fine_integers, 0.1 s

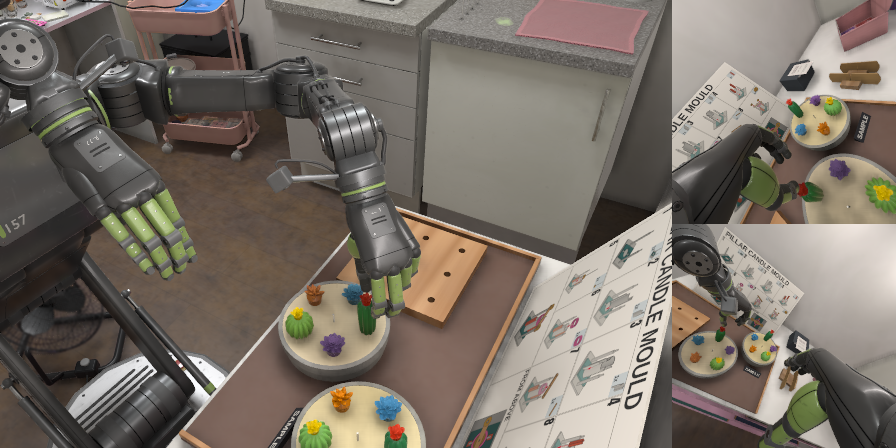R 427 -7 312, 0 0 -100, 100 0 0, 96, tips 15 -12 123, 21 106 124, 4 106 125, -13 107 122, -28 104 102. L 610 174 157, 0 -1 -100, -87 49 0, 32, tips 15 -23 124, 24 -69 125, 7 -70 125, -10 -40 66, -21 -39 60. Camera 903 -239 738, -49 57 -66, 79 61 -6
42656,-682,31228,-22214,-22200,28,9600,1494,-1202,12307,2111,10564,12424,395,10632,12533,-1255,10667,12163,-2815,10435,10223,61002,17391,15740,15889,-27015,155,3169,1525,-2306,12439,2355,-6948,12502,670,-7004,12541,-962,-3976,6596,-2103,-3873,5980

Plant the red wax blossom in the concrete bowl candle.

42675,-681,31221,-22226,-22206,22,9600,1492,-1200,12307,2113,10562,12425,393,10631,12533,-1256,10665,12164,-2816,10434,10224,61035,17364,15807,15896,-27018,166,3935,1525,-1707,12439,2355,-7648,12502,670,-7604,12541,-962,-3966,6529,-2081,-3864,5984
